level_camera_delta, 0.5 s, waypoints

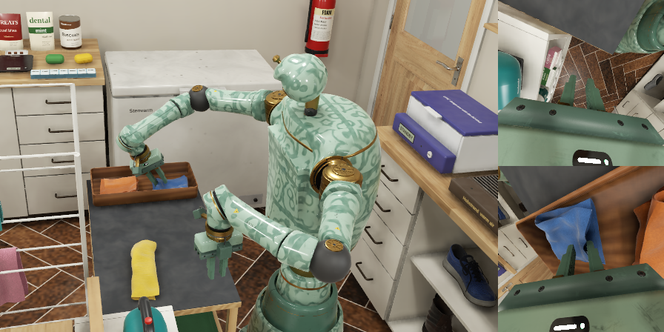R -225 1098 1743, 47 87 15, -86 49 -11, 22. L -1 963 1119, 1 100 0, 90 -1 44, 20. Base. Camera 1132, 4 50 87, 100 -8 0

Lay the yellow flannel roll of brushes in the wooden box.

R495505499488500537500 L500500500 B500500500
